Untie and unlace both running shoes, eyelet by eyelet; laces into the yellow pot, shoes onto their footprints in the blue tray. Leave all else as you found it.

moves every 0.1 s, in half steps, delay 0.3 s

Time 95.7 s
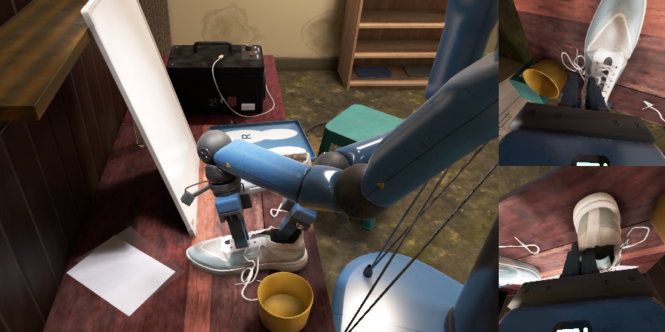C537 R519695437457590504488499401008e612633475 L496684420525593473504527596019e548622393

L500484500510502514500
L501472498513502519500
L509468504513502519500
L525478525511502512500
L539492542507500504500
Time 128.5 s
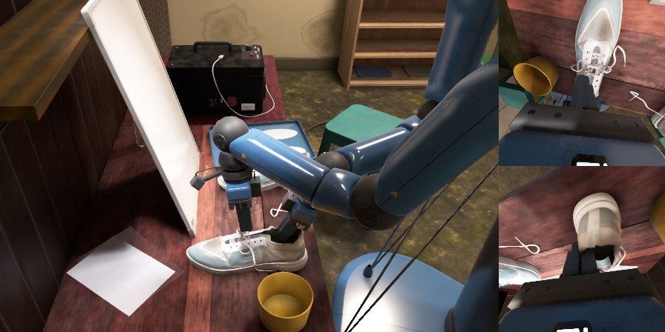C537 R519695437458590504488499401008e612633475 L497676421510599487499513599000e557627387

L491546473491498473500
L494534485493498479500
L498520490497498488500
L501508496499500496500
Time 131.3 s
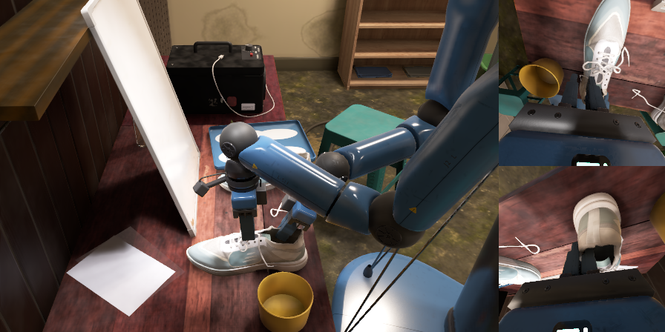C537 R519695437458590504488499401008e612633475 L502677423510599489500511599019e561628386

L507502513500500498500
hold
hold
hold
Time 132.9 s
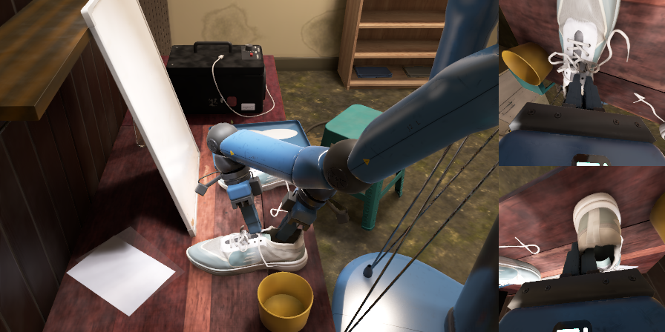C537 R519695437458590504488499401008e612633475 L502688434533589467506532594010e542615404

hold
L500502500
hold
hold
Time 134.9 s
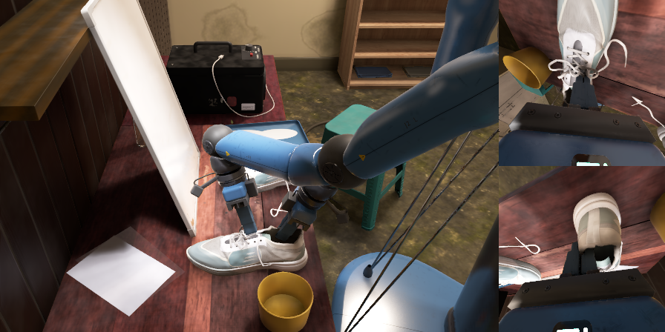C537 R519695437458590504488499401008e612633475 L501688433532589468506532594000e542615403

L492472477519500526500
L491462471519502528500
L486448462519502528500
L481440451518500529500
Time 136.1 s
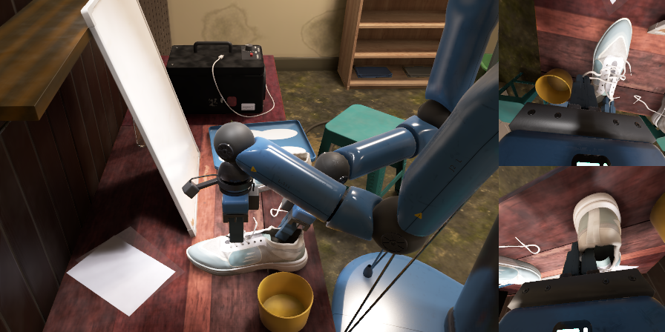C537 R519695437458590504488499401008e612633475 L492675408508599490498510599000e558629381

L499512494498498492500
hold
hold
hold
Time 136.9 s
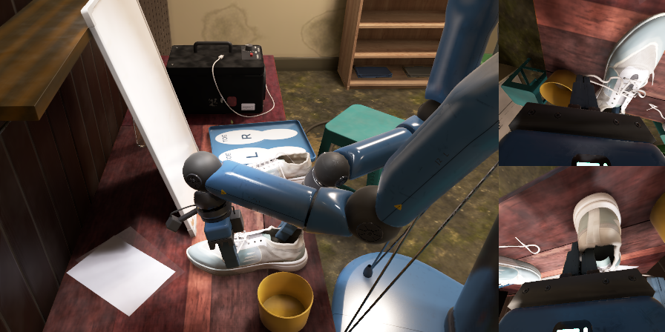C537 R519695437458590504488499401008e612633475 L491683404524596486498515599000e551626382

hold
hold
hold
hold
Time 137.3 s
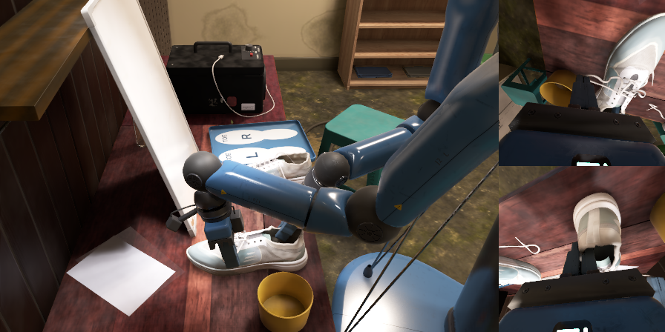C537 R519695437458590504488499401008e612633475 L491683404524596486498515599000e551626382

L498502500500500500519
hold
L500500500
hold
hold
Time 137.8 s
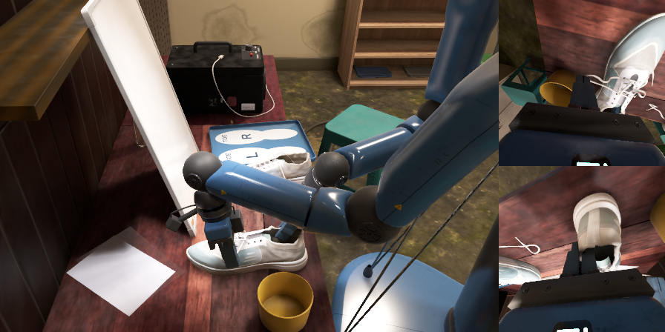C537 R519695437458590504488499401008e612633475 L491683404524596486498515599000e551626382

hold
L500498500
L506488499502502508500
L515478500504502516500
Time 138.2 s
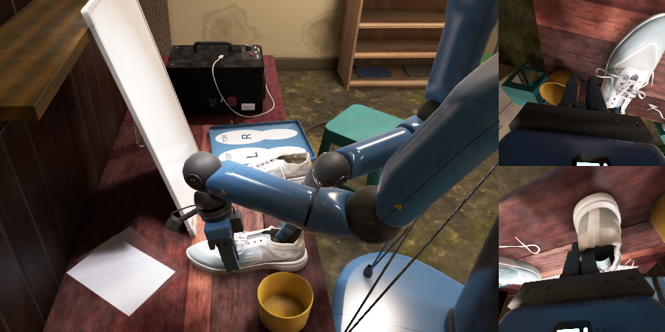C537 R519695437458590504488499401008e612633475 L491683404524596486498515599019e551626382

L528474520505502519500
L536476545502504518500
L538490571500504508500
L537504590498504499500
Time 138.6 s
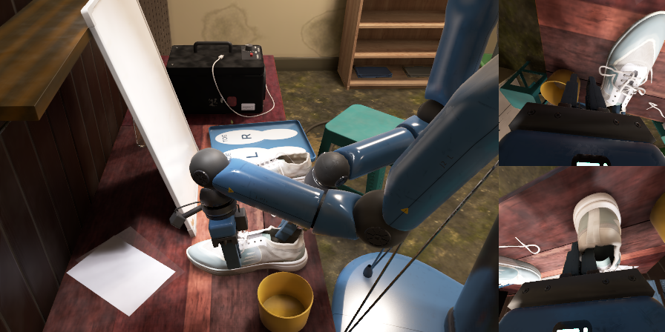C537 R519695437458590504488499401008e612633475 L493680404516598488498513599019e559629380

L536510594495502495500
L534508586497502495500
L527506567499502494500
L520504545499500494500
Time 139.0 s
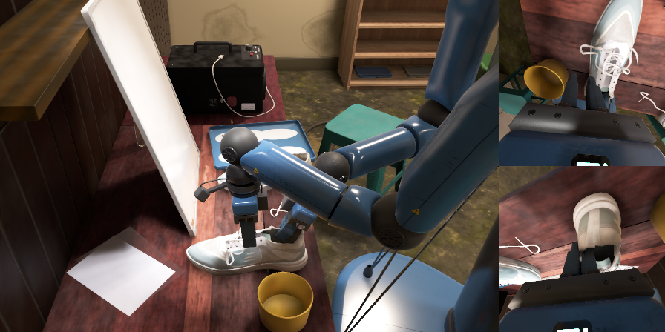C537 R519695437458590504488499401008e612633475 L503679423511598486501514599019e561629386

L510502522500500498500
hold
L498500500500500500500
hold
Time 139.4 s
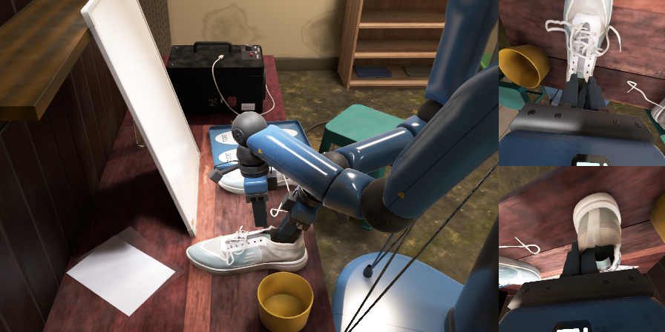C537 R519695437458590504488499401008e612633475 L508680434514598484502516599019e559627391

hold
L500510500497500495491
L498520500491500488500
L496528499485500483500
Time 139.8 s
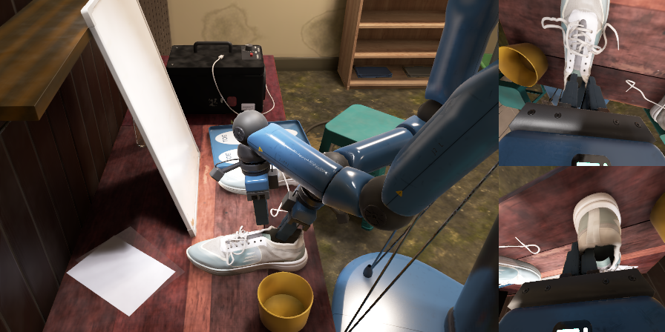C537 R519695437458590504488499401008e612633475 L507680434513598484502516599019e559627391

L498528499483498482500
L498520500483498482500
L496512501486500485500
L487508499491500490500
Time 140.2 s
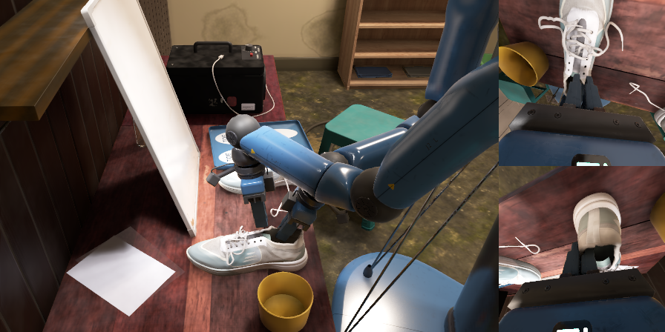C537 R519695437458590504488499401008e612633475 L507685434523594476504524597010e552623397

L479508499
L475508498
L475508498
L484506500
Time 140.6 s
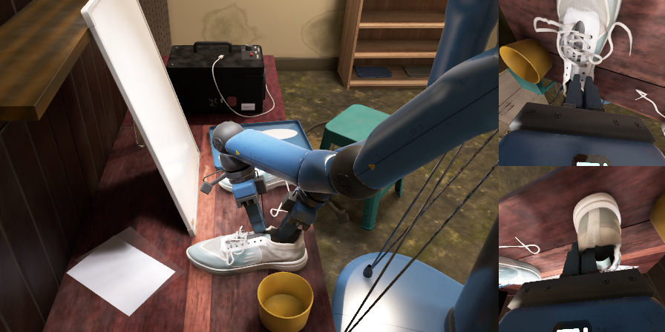C537 R519695437458590504488499401008e612633475 L505687434533589468506532594010e544617403

L494504500
L498504500
hold
L500502500
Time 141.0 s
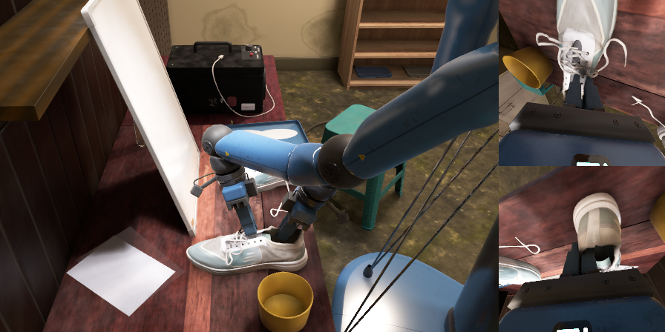C537 R519695437458590504488499401008e612633475 L501689434533589468506532594010e541614404

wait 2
L502498500
L504496499
L502500501
L500504502
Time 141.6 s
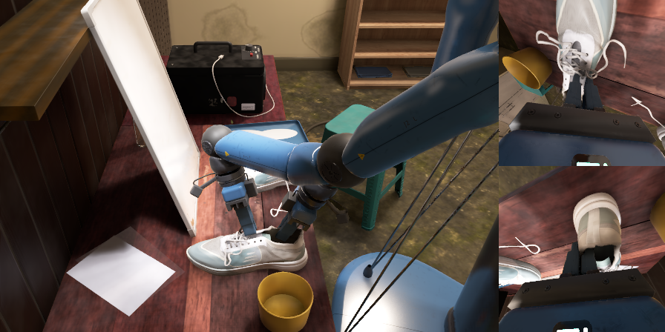C537 R519695437458590504488499401008e612633475 L501689434532589468506532594010e541614404

L500504500
hold
hold
L500502500500500500489
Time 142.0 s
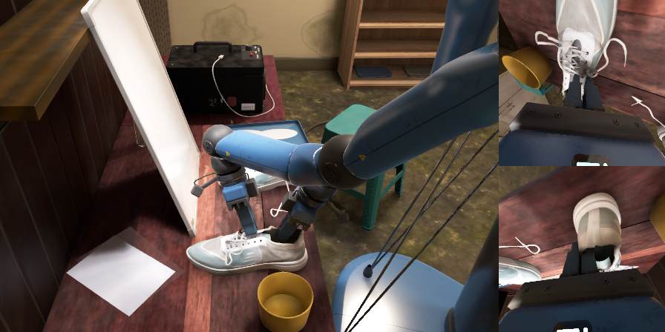C537 R519695437458590504488499401008e612633475 L501689434532589468506532594011e541615404

hold
hold
hold
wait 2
L500492500
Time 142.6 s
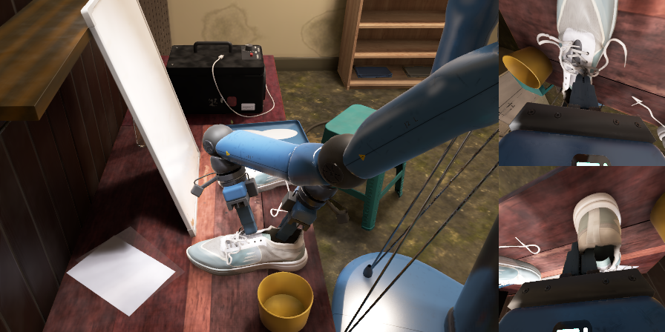C537 R519695437458590504488499401008e612633475 L501689434532589467506532594001e541615404

L502474500
L500468500505500505500
L500476500512502514500
L500484500515502517500
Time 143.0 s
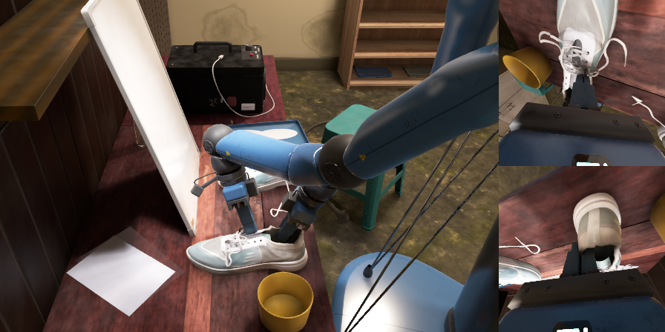C537 R519695437458590504488499401008e612633475 L501686434532589468506532594000e542616403

L500488500512500514500
L500492500506500507500
L500496500503500503500
hold
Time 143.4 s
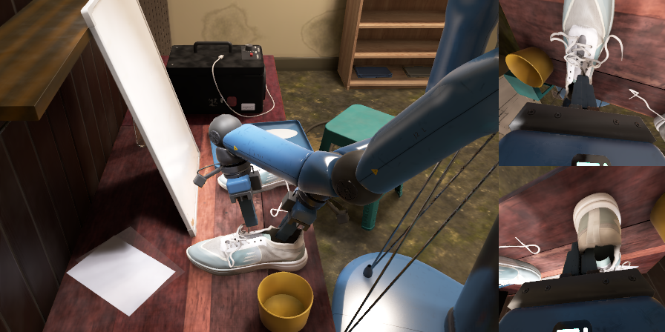C537 R519695437458590504488499401008e612633475 L501682434522595476503524597000e550622397

hold
L497490505507500502500
L494476510514498507500
L492462517521498511500
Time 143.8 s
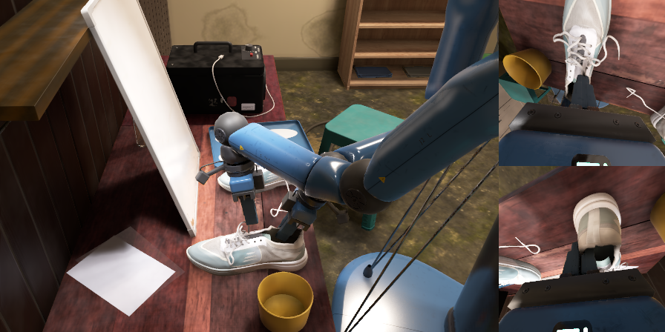C537 R519695437458590504488499401008e612633475 L501681434520595477503523597000e551622396

L490448525528496514500
L489438530530496511500
L486432533532496511500
L484426535533494508500
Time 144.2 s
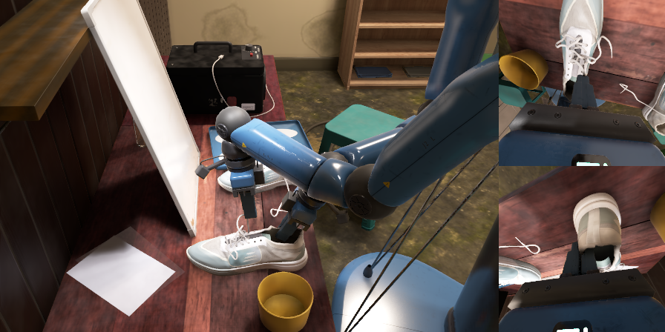C537 R519695437458591504488499401008e612633475 L500675437514599490501510600000e554625393

L485422537533494506500
L482422542532496504500
L481438546532498502500
L483498548523498502500
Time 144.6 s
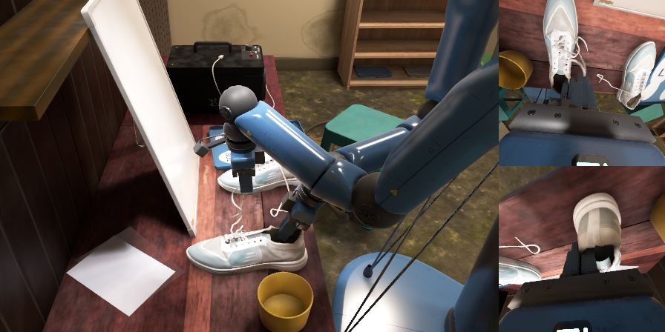C537 R519695437458591504488499401008e612633475 L497656445506598518496482598000e554625391

L487560545515498502500
L490588542511498503500
L490592542509498504500
L489594540509498504500
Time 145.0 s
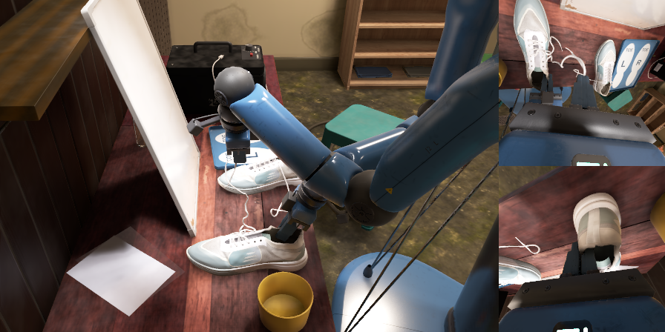C537 R519695437458590504488499401008e612633475 L493653454503594535496465594000e553625391

L489594540509498504500
L491594539509498504500
L491594539509500504500
L491590537507500502500
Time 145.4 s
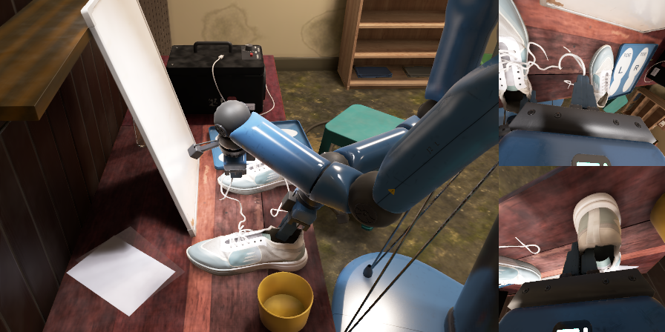C537 R519695437458590504488499401008e612633475 L490675465501590543495457590000e554625392

L490584535507498502500
L492566527505498503500
L496546517503500503500
L499524511502500501500
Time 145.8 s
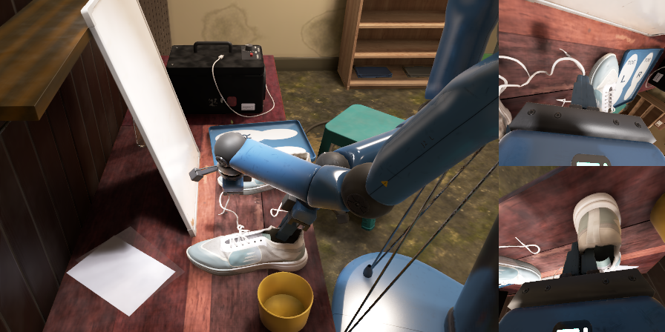C537 R519695437458590504488499401008e612633475 L488692473499588548495452588000e549621397

L500510502
hold
hold
L500500500
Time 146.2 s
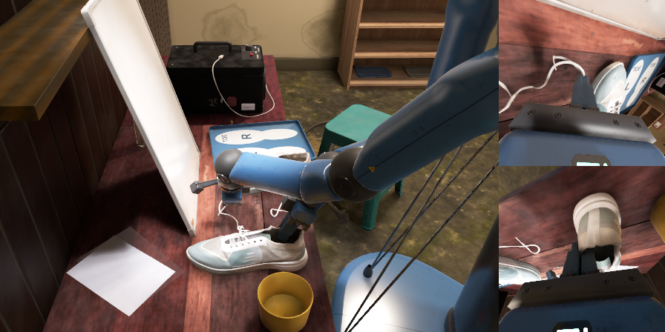C537 R519695437458590504488499401008e612633475 L487700476498587550495450586000e546619400

L500500500500500500510
hold
hold
hold
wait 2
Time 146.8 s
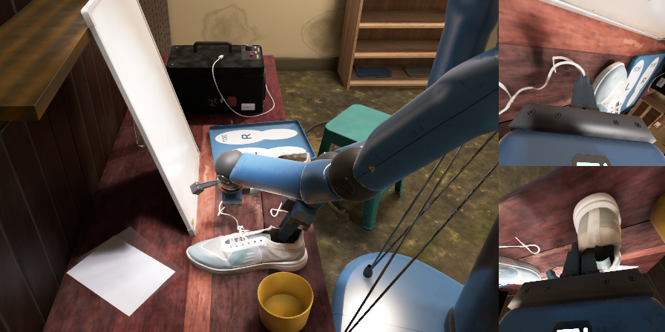C537 R519695437458590504488499401008e612633475 L488701476498587550495450586000e546619400

L500488502
L505466503500500498500
L509442504499500496500
L514420505497500495500
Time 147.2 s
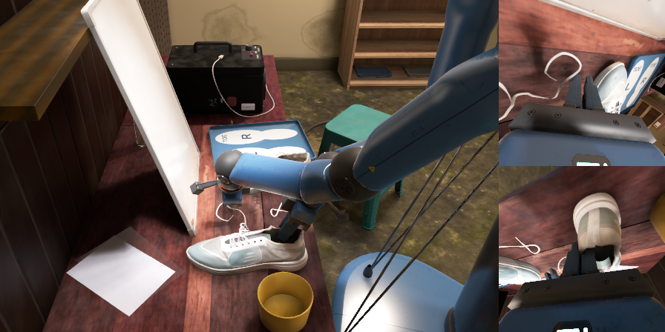C537 R519695437458590504488499401008e612633475 L488698476498587550495450586010e546619400

L517418494496502493500
L523432469497502488500
L526458440497500486500
L528486416494500485500
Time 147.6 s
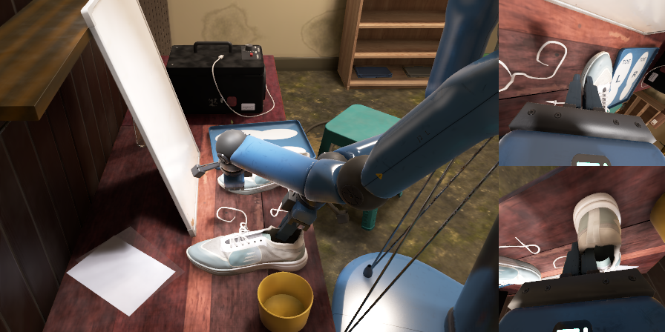C537 R519695437458590504488499401008e612633475 L491684476501588548494452587010e551622397

L531502403494502483500
L533506401494502483500
L533506401496502483500
L532506399494502483500
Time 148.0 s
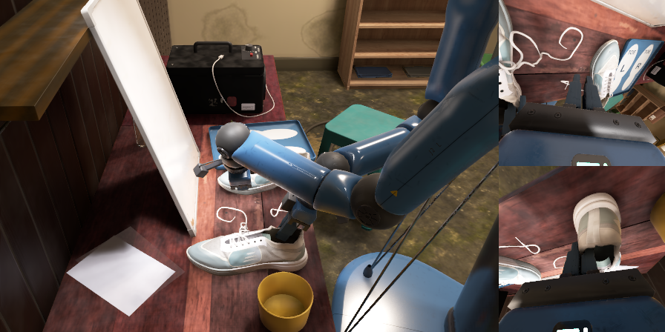C537 R519695437458591504488499401008e612633475 L497678459510589545489456589010e557627388

L530508400494502483500
L531508401493502481500
L525520419494502485500
L512544456
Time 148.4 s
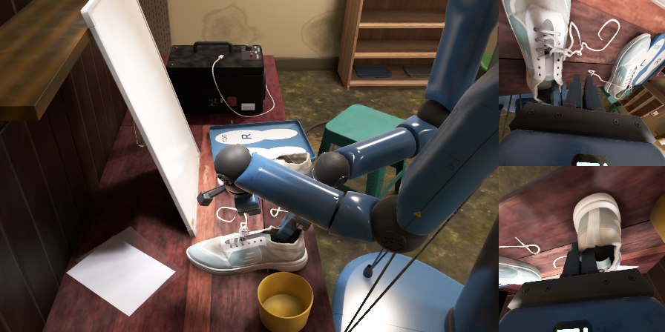C537 R519695437458591504488499401008e612633475 L504679437522588542485461591010e564630379

L496548483499500496500
L478530493
L468514498
L471510499
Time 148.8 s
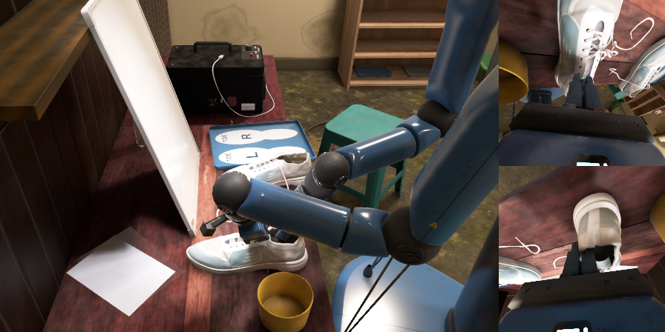C537 R519695437458591504488499401008e612633475 L507686426528587539483464592010e565631376

L477510500
L489508499
L496506499
hold
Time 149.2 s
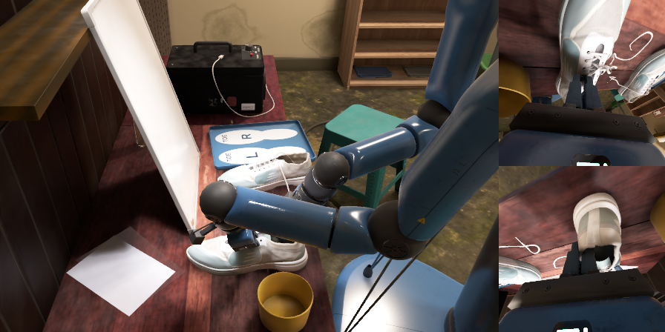C537 R519695437458590504488499401008e612633475 L501689426529587539483464592010e559629377

hold
L498504500498500500490
hold
L500504500
hold
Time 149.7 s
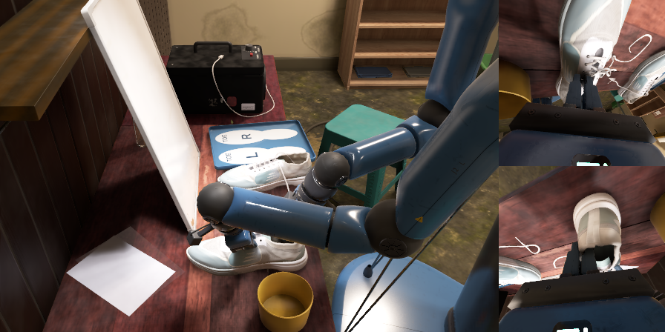C537 R519695437458590504488499401008e612633475 L501689426529587539483464592010e559629378

hold
hold
L500496508
L497484519
L493478531
